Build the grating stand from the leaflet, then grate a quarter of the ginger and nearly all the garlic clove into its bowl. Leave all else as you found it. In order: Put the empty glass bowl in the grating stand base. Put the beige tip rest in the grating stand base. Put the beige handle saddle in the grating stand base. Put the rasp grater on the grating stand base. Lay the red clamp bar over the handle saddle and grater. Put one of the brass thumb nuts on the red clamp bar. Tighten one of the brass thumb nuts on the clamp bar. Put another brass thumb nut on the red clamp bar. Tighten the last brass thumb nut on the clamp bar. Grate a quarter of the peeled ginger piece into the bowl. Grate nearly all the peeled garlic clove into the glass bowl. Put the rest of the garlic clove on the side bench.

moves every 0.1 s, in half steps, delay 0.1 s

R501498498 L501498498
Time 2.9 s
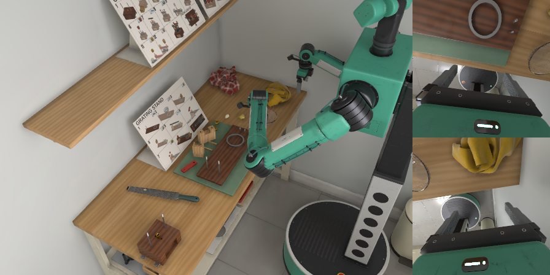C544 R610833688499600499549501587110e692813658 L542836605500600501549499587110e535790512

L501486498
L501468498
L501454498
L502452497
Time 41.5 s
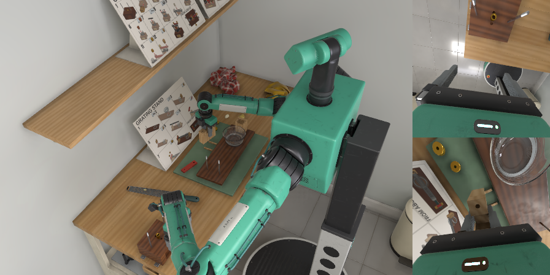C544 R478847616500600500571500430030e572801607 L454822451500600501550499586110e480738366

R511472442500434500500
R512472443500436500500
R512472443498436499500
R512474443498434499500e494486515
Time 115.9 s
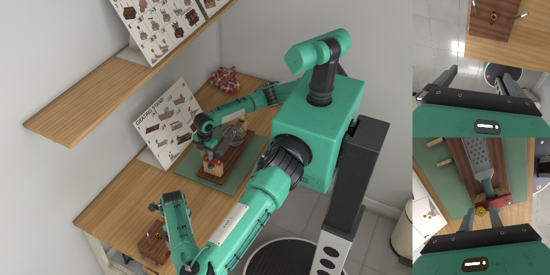C544 R478838567500600500580500440035e559787615 L454822451500600501550499586110e480738366

R516460534500476500500
R528478563500456500500
R535490582500442500500e543460559
R540496590498436499500e549456561
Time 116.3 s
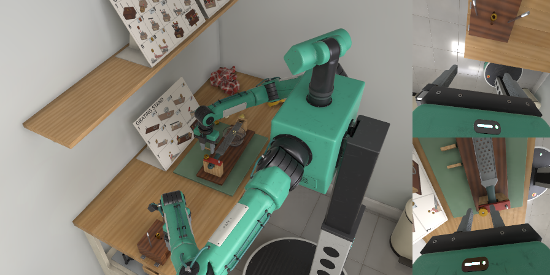C544 R480832574500600500589500454040e562783621 L454822451500600501550499586110e480738366

R541498592498434499500e552458555
R539498592500434500500e553460549
R539498592500434500500
R539498592500432500500
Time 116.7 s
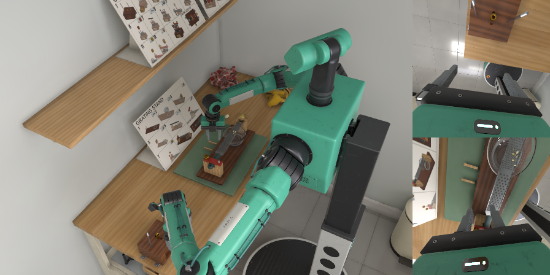C544 R488832593500600500600500500040e573774633 L454822451500600501550499586110e480738366

R541498592500432500500
R539500592500434500500
R533506590498434499500
R525514593500434500500
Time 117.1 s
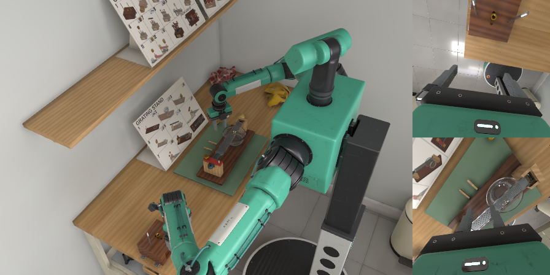C544 R496832612499600500588501547040e585766641 L454822451500600501550499586110e480738366

R513528591500434500500e517480511
R499544590500432500500e495488504
R487558591500432500500
R480568587500434500500
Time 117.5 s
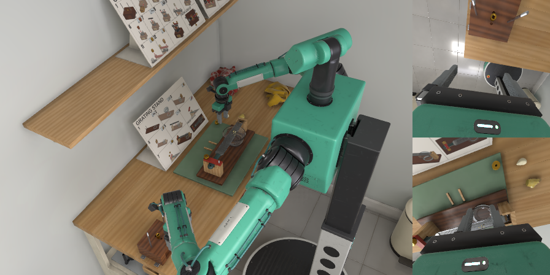C544 R498836629500600499561501579040e589762643 L454822451500600501550499586110e480738366

R475568584502436501500
R476564578502440501500
R483548557502454501500
R490530535502470501500
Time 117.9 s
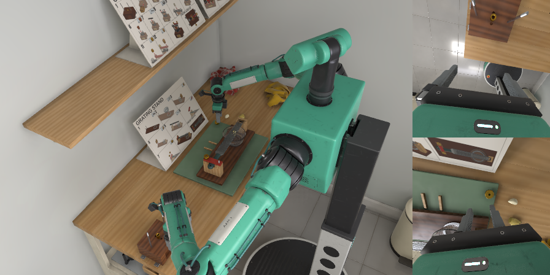C544 R493852650500600499513501599040e581766640 L454822451500600501550499586110e480738366

R496514516502486501500
hold
R500500500
hold
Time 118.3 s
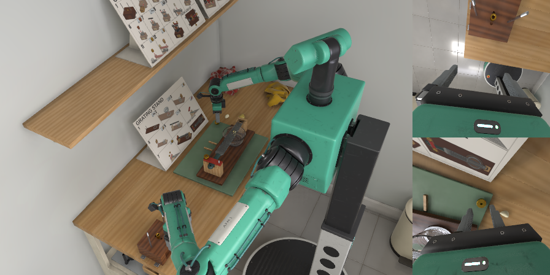C544 R492857655500600500499500600040e578767638 L454822451500600501550499586110e480738366

R500498500499498502500
R503498499
R503498499500500500500
hold
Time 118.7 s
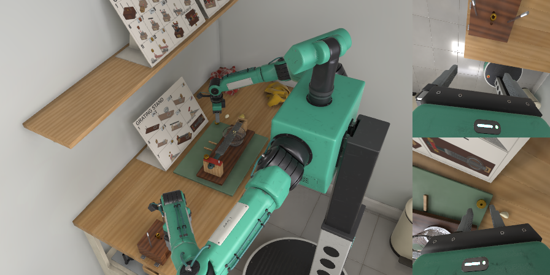C544 R491857655499600500498500600040e578767638 L454822451500600501550499586110e480738366

hold
hold
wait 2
R502498496
hold
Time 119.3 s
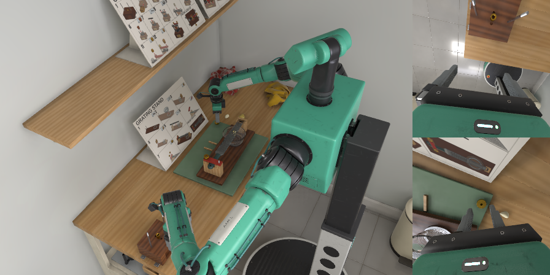C544 R491857655500600500498500600040e578767638 L454822451500600501550499586110e480738366

R503500499
hold
R500500500
R497510501
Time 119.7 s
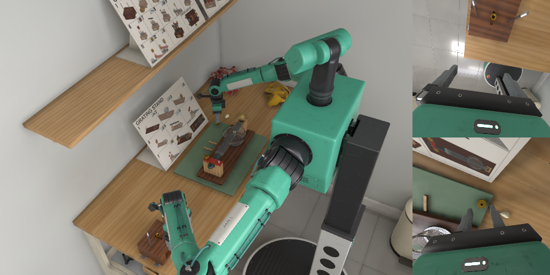C544 R491857655500600500498500600040e578768638 L454822451500600501550499586110e480738366

R495522502
R497532501
R500536500
R503532499
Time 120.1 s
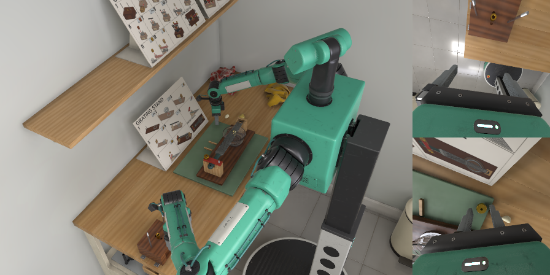C544 R490862655500600499498501600040e575770636 L454822451500600501550499586110e480738366

R502522501
R502510501
hold
R503504499500500500494
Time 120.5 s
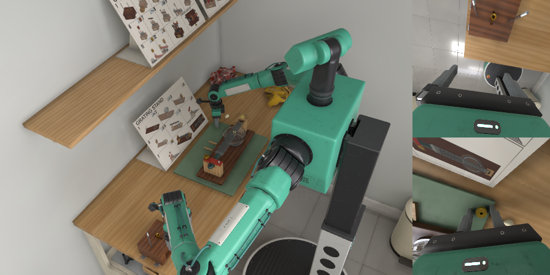C544 R490866655499600500499500600040e573772634 L454822451500600501550499586110e480738366

hold
R503504499500500500494
hold
R503504499500498500494
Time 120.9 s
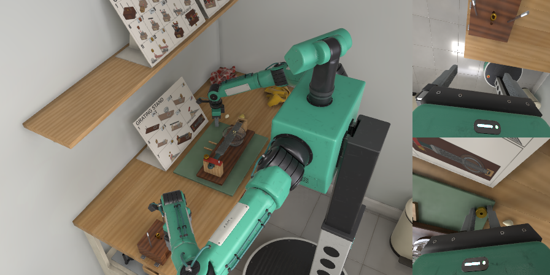C544 R490866655499600500499500600028e573772634 L454822451500600501550499586110e480738366

hold
R503504499500500500494
hold
R503504499500500500494
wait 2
R503482499e498486508
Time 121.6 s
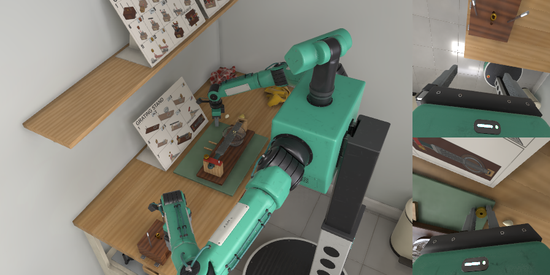C544 R490866655499600500498500600025e573772634 L454822451500600501550499586110e480739366

R503456495500496500500
R502424476500478500500
R504408450498458499500
R502398433498444499500
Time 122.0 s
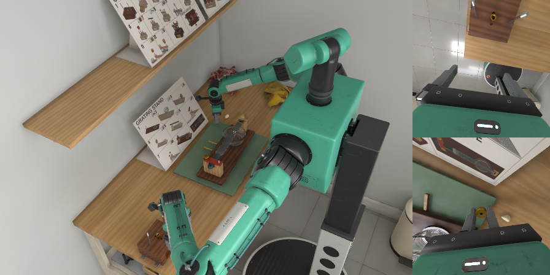C544 R490856652499600500487500599025e576767638 L454822452500600501550499586110e480738366

R501400426498438499500
R501408423498436499500
R501418421498434499500e501462514
R501434421500434500500
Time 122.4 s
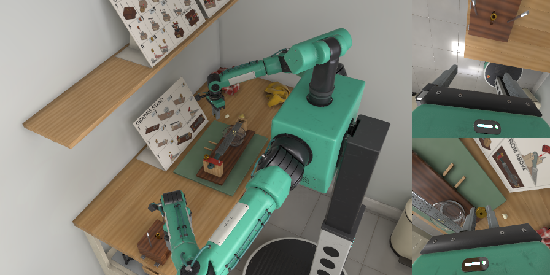C544 R490836636500600500446500584025e582759643 L454822451500600501550499586110e480738366

R502452420500434500500
R503474415498434499500
R501488414498434499500
R501498414500434500500
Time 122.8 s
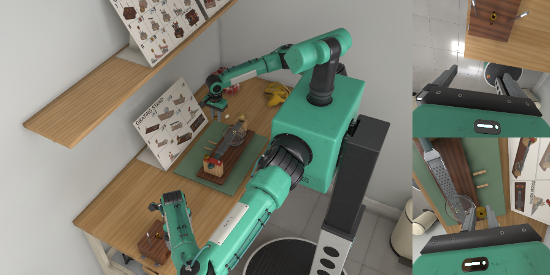C544 R490828619500600500413500549025e580755644 L454822451500600501550499586110e480738366

R502498417500434500500
R503498415500436500500e467500489
R503498415498436499500e463498489
R503498415498436499500
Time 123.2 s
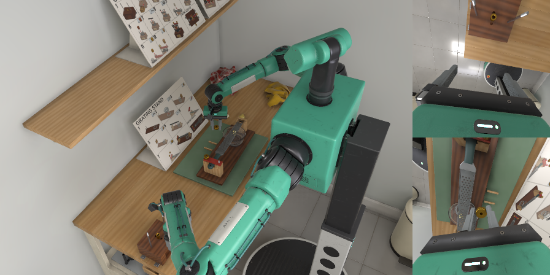C544 R490827601500600500400500503025e575756642 L454822451500600501550499586110e480738366

R503500418500436500500
R503504415499434502500
R502508417497436501500
R503512415498436499500
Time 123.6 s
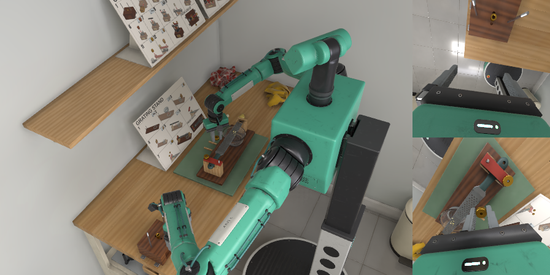C544 R491828583500600500410500456025e567756639 L454822451500600501550499586110e480738366

R502516417500436500500
R502518420499438502500
R503516427499442502500e454502471
R504512446500458500500e463500476
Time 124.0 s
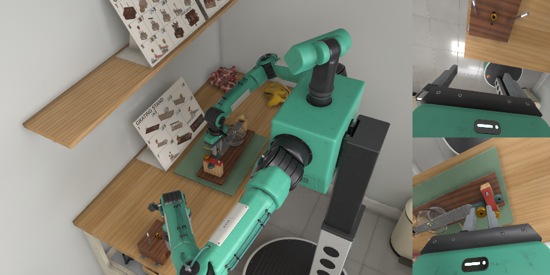C544 R491832566500600500439500421025e557759633 L454822451500600501550499586110e480739366

R504506468500474500500
R504504484497488501500
R503500495
R503498499500498500500
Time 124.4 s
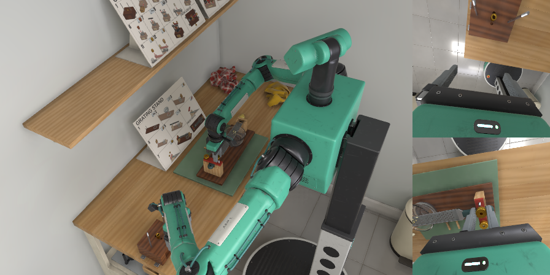C544 R491834559500600500454500411025e552759629 L454822451500600501550499586110e480738366

hold
hold
hold
hold
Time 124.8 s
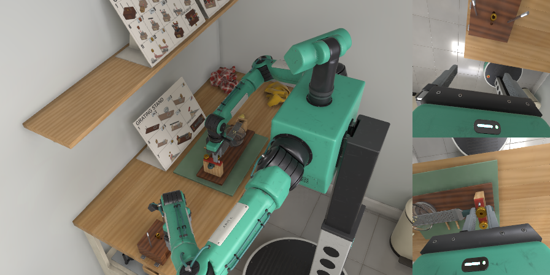C544 R491834559500600500454500411025e551759629 L454822451500600501550499586110e480738366

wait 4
R504498502
hold
hold
hold
R506502501
R509504500
R512504499
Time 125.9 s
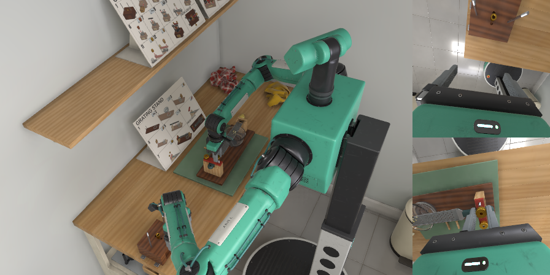C544 R491834560500600500454500411025e551759629 L454822451500600501550499586110e480738366

R512504499
R509506500
R504508500
R502510501
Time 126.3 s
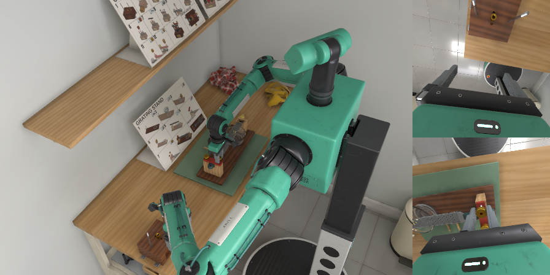C544 R493835559500600500454500411025e552760629 L454822451500600501550499586110e480738366

R502510501
R504510502
R504508500
hold
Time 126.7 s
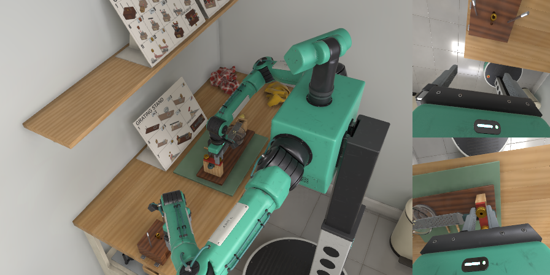C544 R492837559500600500454500411025e553761629 L454822451500600501550499586110e480738366

hold
hold
R502504501
R502508501
hold
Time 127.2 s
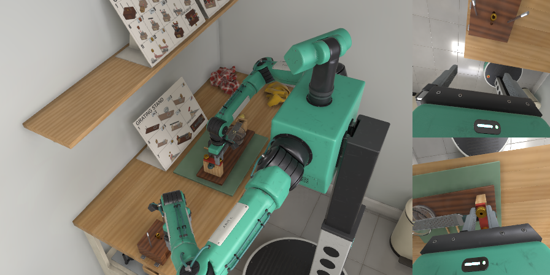C544 R493839559500600500454500411025e553762628 L454822451500600501550499586110e480738366

R503504499
hold
hold
R503504499500546500500
R503504499500592500500
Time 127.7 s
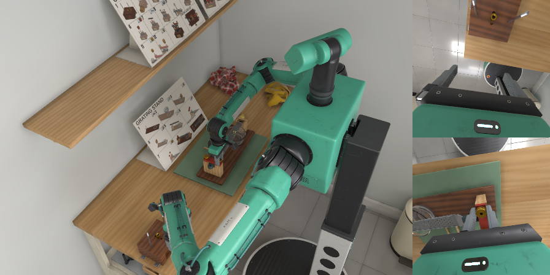C544 R493839559500600500454500411025e553762628 L454822451500600501550499586110e480738366

R504504500500612500500
R504504502500614500500
R504504502500614500500
R504504502500614500500
